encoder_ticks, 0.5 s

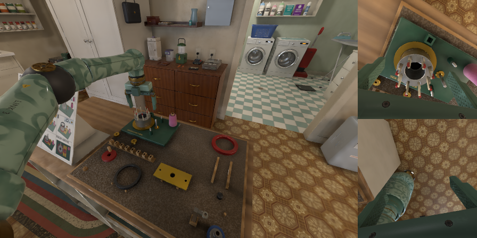R joints 145 76 -108 119 158 -132 93, 402 -363 232, -1 0 -100, 0 -100 0, 110. L joints 116 43 -111 51 137 -103 53, 639 428 121, 1 0 -100, 25 -97 0, 110. Torso joints 222. Base. Camera 197 35 469, 73 33 -60, 41 -91 0
3695,2911,815,3407,3847,548,3105,110,3366,2532,781,2630,3612,874,2652,110,222,0,0,2048

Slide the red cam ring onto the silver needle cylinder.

3696,2911,815,3407,3848,548,3105,110,3394,2501,803,2734,3620,848,2672,110,222,0,0,2048
